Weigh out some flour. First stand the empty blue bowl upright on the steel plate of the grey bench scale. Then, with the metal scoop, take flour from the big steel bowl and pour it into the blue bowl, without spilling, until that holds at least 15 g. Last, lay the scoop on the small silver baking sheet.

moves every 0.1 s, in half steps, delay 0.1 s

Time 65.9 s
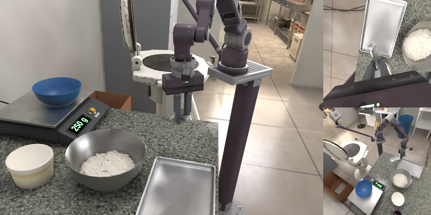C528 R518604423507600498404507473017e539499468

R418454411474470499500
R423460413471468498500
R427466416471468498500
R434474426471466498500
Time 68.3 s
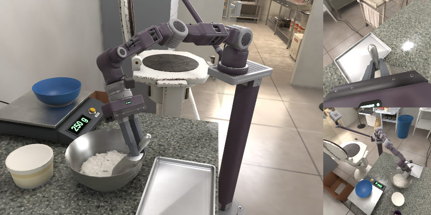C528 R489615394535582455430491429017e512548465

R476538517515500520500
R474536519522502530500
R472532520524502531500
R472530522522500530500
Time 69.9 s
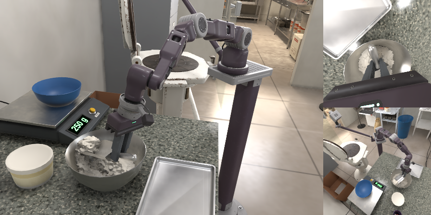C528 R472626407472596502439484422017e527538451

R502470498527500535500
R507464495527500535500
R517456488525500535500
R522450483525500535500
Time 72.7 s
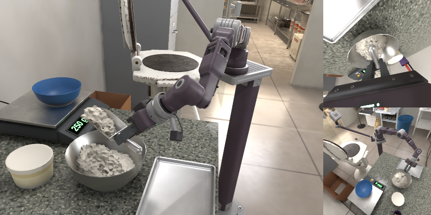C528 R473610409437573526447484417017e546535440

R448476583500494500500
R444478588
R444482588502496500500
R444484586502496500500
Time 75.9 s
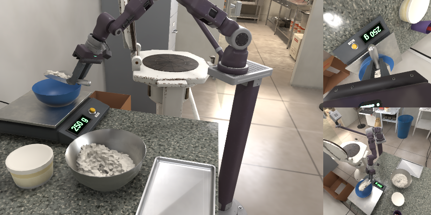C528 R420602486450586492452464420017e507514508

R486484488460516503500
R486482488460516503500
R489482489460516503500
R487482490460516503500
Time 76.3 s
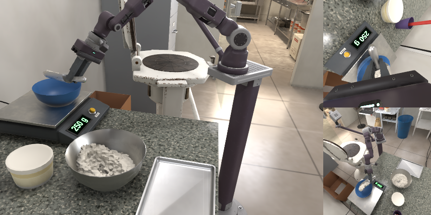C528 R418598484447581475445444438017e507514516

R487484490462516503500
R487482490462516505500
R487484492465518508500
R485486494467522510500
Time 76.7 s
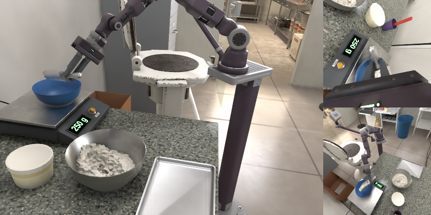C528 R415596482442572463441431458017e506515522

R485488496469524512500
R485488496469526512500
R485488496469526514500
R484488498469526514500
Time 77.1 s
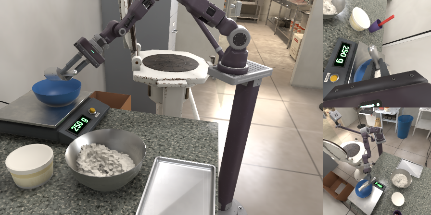C528 R412593481429557459443419487017e507514519

R484488500469528514500
R486488500469526512500
R486488500469526512500
R486488500469526514500
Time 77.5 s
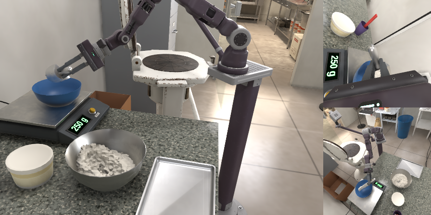C528 R409591481417542462450415514017e506516515

R486490500471528514500
R486490502474528515500
R486492502476528515500
R486492502476530517500
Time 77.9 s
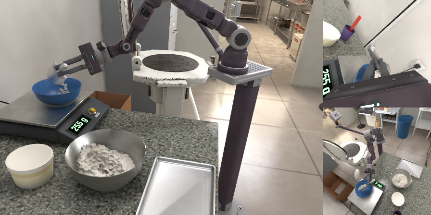C528 R407589481408527472463415538017e504520510

R486492502476532517500e486534471
R488494501478532517500
R488494503478532517500
R490494503478532519500
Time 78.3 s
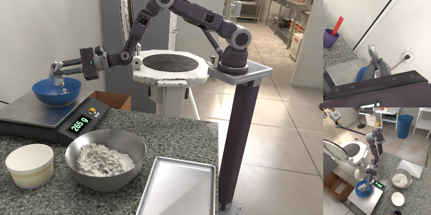C528 R404588482401513490483420557017e501527504

R491494505478532519500
R491496505478532519500
R492496503478530519500
R495496505478530521500
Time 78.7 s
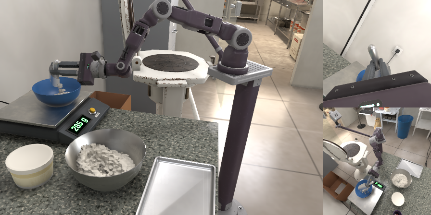C528 R402587483401501510507429570017e500537496

R497496506481528523500
R499498506481528523500
R501498506481528525500
R501498506481528523500
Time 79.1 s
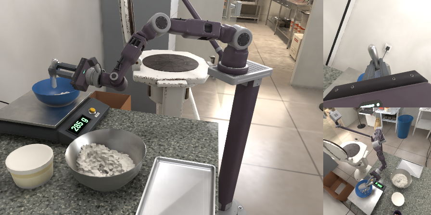C528 R402586484405489530531441575017e499549489

R501500506484524520500
R500500504488516514500
R502500502493508509500
hold
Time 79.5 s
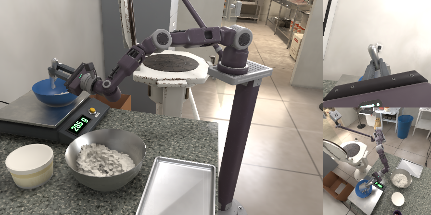C528 R402586485411483543546452575017e501559483

R500500500
hold
hold
hold
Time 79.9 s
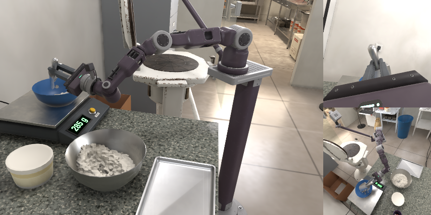C528 R402586485411482543546452575017e501559483

hold
hold
hold
hold
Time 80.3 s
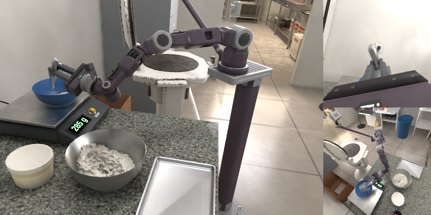C528 R402586485411482543546452575017e501559483

hold
hold
hold
hold
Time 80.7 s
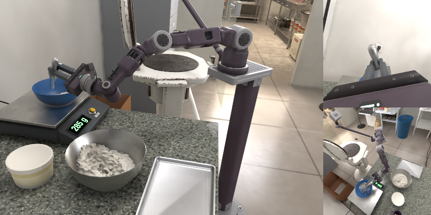C528 R402586485411482543546452575017e501559483

R502488500496504499500
R506476497489506495500
R513462494481510492500
R519452492472514489500
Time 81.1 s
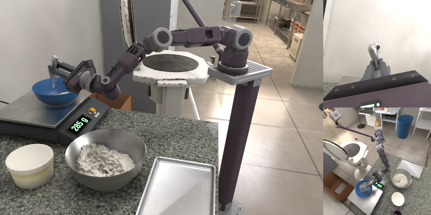C528 R403583484412488547547456576017e501554483

R527450487468518486500
R534456482466518486500
R541464475466518486500
R547470470464518486500
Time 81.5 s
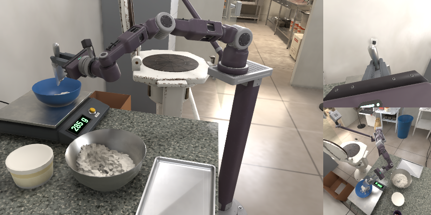C528 R410574481418508557553469579017e503542482

R554476465464518486500
R560482462464518484500
R565488458466520486500
R571494453464520484500
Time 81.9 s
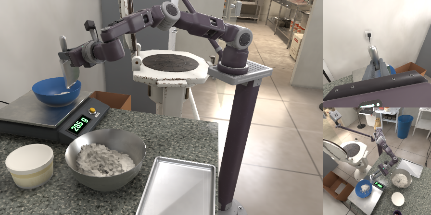C528 R421570474427530562559482578017e507535478

R578500448464520484500
R580502448466520486500
R584508443466520486500
R585514441464520484500
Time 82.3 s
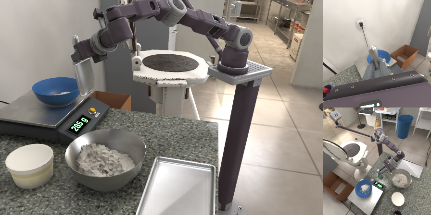C528 R436570463439551561568494573017e511531473

R587518441464520484500
R591522436464520484500
R592528434464520484500
R594532434464518484500
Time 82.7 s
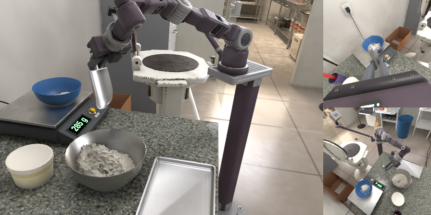C528 R451574453451569554575503566017e513529470

R592536434466518484500
R594540434466520484500
R594546432464520482500
R592550434464520482500e493502509
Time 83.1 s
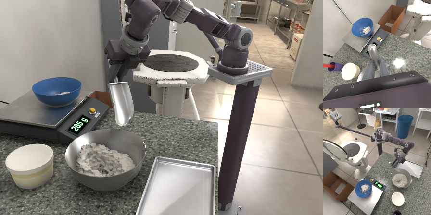C528 R471581438465585539584510553017e514528470

R591554434464520482500e490504513
R589556434464520482500
R587560435462520483500
R583564437462520483500
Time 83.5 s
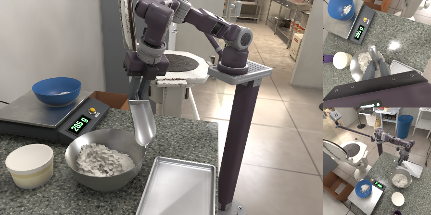C528 R488592425478596520591512540017e512529472

R579568440464520482500
R575572442464518482500
R572576445464518482500
R566580447462520483500
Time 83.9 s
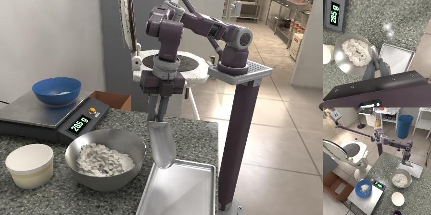C528 R502605414489599499596511526017e508536476

R561582452462520483500
R553584457462518483500e472572532
R546586462466518484500
R538582467468516486500
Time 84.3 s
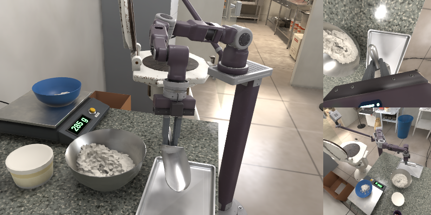C528 R512621405498597476599505512017e503548481

R531574474474514487500
R522562483481508490500
R513550490
R505542495496502499500
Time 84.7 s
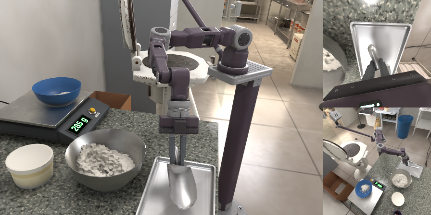C528 R517633401502593463600500505017e501558484

R506538497
R504536500
R504534498
R502530498e502526500
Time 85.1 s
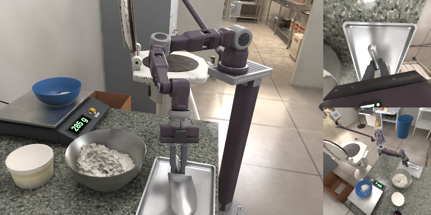C528 R518640401502593463600500504017e501562482

R502524498
R504516500
hold
hold
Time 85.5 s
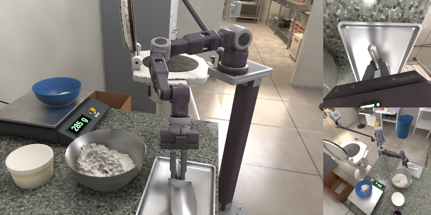C528 R518644400502593463600500504017e502565482

R500500500
hold
hold
R500502500498500500500
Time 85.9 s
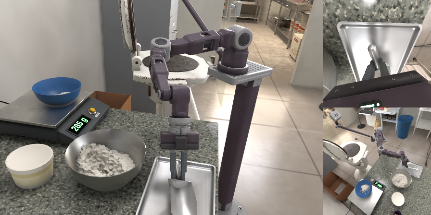C528 R518644400502593463600500504017e502565482

R500506500
R500510500
R500512500
R500512500
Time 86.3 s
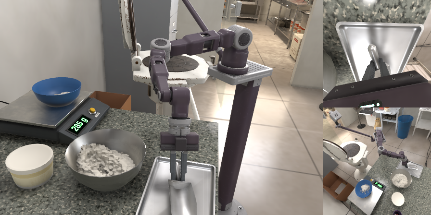C528 R518645400502593462600500504017e502566482

R500512500
R500500500
hold
hold
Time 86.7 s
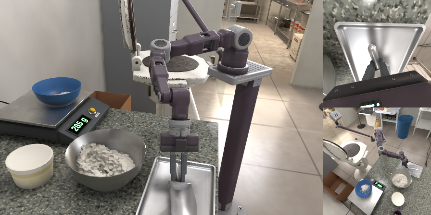C528 R518646400502593462600500504017e502566482

hold
hold
hold
R500500500500500500533
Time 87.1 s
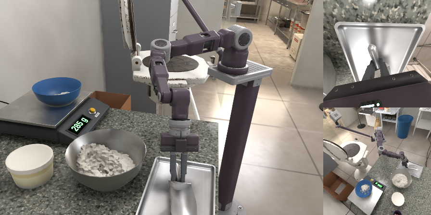C528 R518646400502593462600500504017e502566482

hold
hold
hold
hold
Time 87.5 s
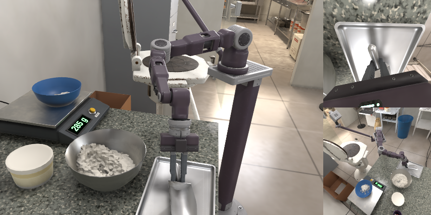C528 R518646400502593462600500504017e502566482

hold
hold
hold
hold
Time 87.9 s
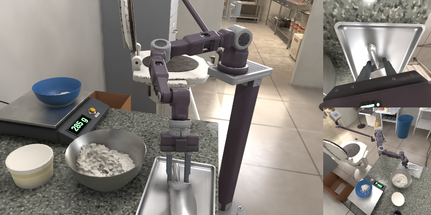C528 R518646400502593462600500504050e502566482

hold
hold
R498494502
R499484506
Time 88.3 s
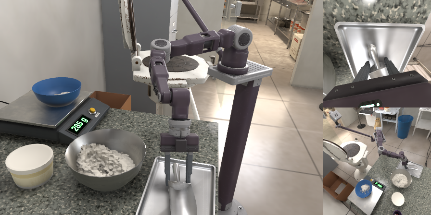C528 R518646401502593462600500504050e502566482

R500466512
R500450516
R500432518
R504420518
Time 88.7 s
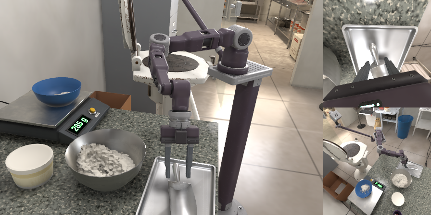C528 R518637403501593462600500504050e500559485

R506408517e494442519
R508402517e497440521
R508402517e499440520
R508408515
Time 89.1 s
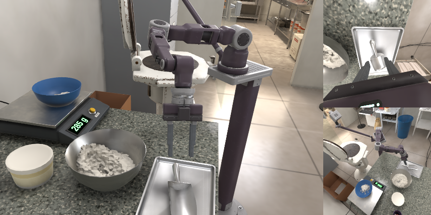C528 R519619407501592462600500504050e499548489

R505424511
R503446510
R502470504
hold
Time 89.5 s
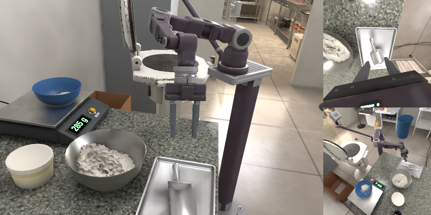C528 R520607409501593462600500504050e500541491

hold
hold
hold
hold
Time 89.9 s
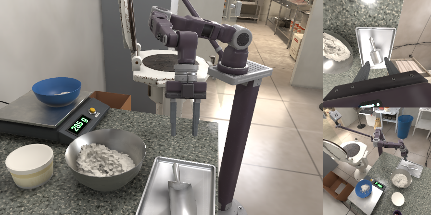C528 R520607409502593462600500504050e500540491

hold
hold
hold
hold
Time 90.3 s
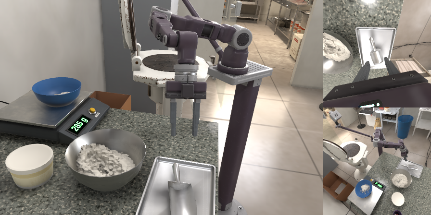C528 R520607409502593462600500504050e500540491

hold
hold
hold
hold
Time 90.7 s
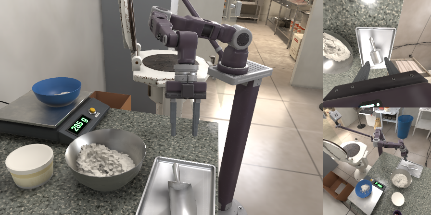C528 R520607409502593462600500504050e500540491

hold
hold
hold
hold
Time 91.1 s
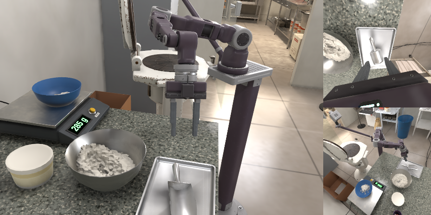C528 R520607409502593462600500504050e500540491

done
